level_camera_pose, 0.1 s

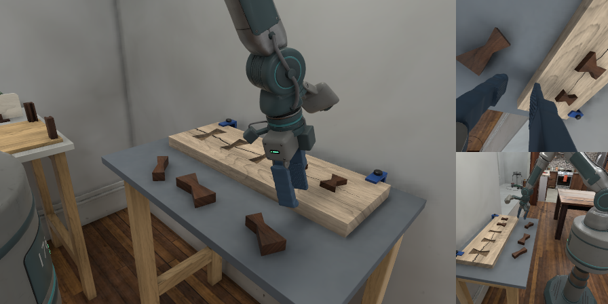R 150 318 542, 29 95 12, 50 -26 83, 44. Base. Camera 405, 1 41 91, 100 -2 0
R538580385529595512550474583044 B500500500

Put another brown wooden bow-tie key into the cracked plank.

R531581380514599506575485564044
